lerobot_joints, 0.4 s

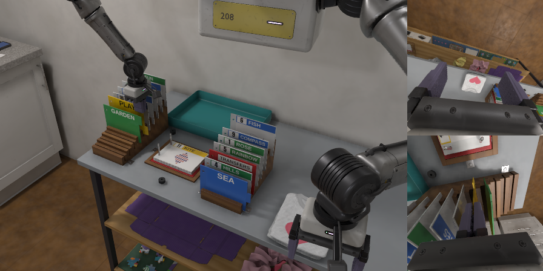R joints -30 83 -72 116 -23 -35 24, -48 -449 182, 0 0 -100, 99 -12 0, 2. L joints 51 45 -56 95 63 -95 41, 536 290 387, 0 0 -100, 0 -100 0, 94. Torso joints 652. Base. Camera 1016 275 943, -75 -33 -57, -40 92 0
{"right_j1.pos": -30.3, "right_j2.pos": 82.8, "right_j3.pos": -72.4, "right_j4.pos": 116.4, "right_j5.pos": -23.3, "right_j6.pos": -35.0, "right_j7.pos": 24.2, "right_grip.pos": 2, "left_j1.pos": 50.6, "left_j2.pos": 44.8, "left_j3.pos": -56.3, "left_j4.pos": 94.8, "left_j5.pos": 63.5, "left_j6.pos": -95.4, "left_j7.pos": 40.6, "left_grip.pos": 100, "t1.pos": 651.9, "forward.pos": 0.0, "left.pos": 0.0, "turn_left.pos": 0.0}

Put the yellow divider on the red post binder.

{"right_j1.pos": -36.3, "right_j2.pos": 89.1, "right_j3.pos": -75.5, "right_j4.pos": 128.0, "right_j5.pos": -40.3, "right_j6.pos": -47.2, "right_j7.pos": 36.9, "right_grip.pos": 0, "left_j1.pos": 50.5, "left_j2.pos": 44.8, "left_j3.pos": -56.3, "left_j4.pos": 94.8, "left_j5.pos": 63.5, "left_j6.pos": -95.4, "left_j7.pos": 40.6, "left_grip.pos": 100, "t1.pos": 651.9, "forward.pos": 0.0, "left.pos": 0.1, "turn_left.pos": 0.0}
